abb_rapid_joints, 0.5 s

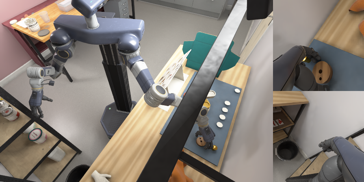R joints 78 43 -66 128 41 -97 19, 406 -281 201, 0 0 -100, 100 0 0, 96, tips 15 -12 123, 21 106 124, 4 106 125, -13 107 122, -28 104 102. L joints 42 83 123 57 -57 -46 -85, 356 713 32, 1 0 -100, -74 -67 -1, 69, tips 15 -4 124, 24 -89 125, 6 -89 125, -10 -41 66, -21 -39 60. Torso joints 656. Base. Camera 745 439 1021, -57 -18 -80, -22 97 -6
T_ROB_R: MoveAbsJ [78.1,42.8,-66.2,127.8,41.1,-97.4,19.4], vmax, fine, tool0;
T_ROB_R: g_MoveTo 96.0;
T_ROB_R: Set_thumb [14.9,-12.0,123.1];
T_ROB_R: Set_index [21.1,105.6,124.2];
T_ROB_R: Set_middle [3.9,106.3,125.3];
T_ROB_R: Set_ring [-12.6,106.7,121.6];
T_ROB_R: Set_little [-28.2,104.4,102.2];
T_ROB_L: MoveAbsJ [42.2,82.7,122.7,57.2,-57.3,-45.7,-84.9], vmax, fine, tool0;
T_ROB_L: g_MoveTo 69.5;
T_ROB_L: Set_thumb [14.7,-4.4,124.4];
T_ROB_L: Set_index [24.2,-88.8,125.5];
T_ROB_L: Set_middle [6.4,-89.0,125.2];
T_ROB_L: Set_ring [-9.9,-40.5,65.7];
T_ROB_L: Set_little [-21.4,-38.6,59.9];
Set_torso [655.8];
Set_base [0.0,0.0,0.0];

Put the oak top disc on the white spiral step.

T_ROB_R: MoveAbsJ [78.0,42.9,-66.0,127.8,41.3,-97.5,19.4], vmax, fine, tool0;
T_ROB_L: MoveAbsJ [42.2,82.4,122.6,56.9,-57.2,-45.5,-84.8], vmax, fine, tool0;
T_ROB_L: g_MoveTo 60.3;
T_ROB_L: Set_thumb [14.7,-9.4,124.4];
T_ROB_L: Set_index [24.2,-83.8,125.5];
T_ROB_L: Set_middle [6.4,-84.0,125.2];
T_ROB_L: Set_ring [-9.9,-40.6,65.7];
T_ROB_L: Set_little [-21.2,-38.6,60.0];
Set_torso [655.0];
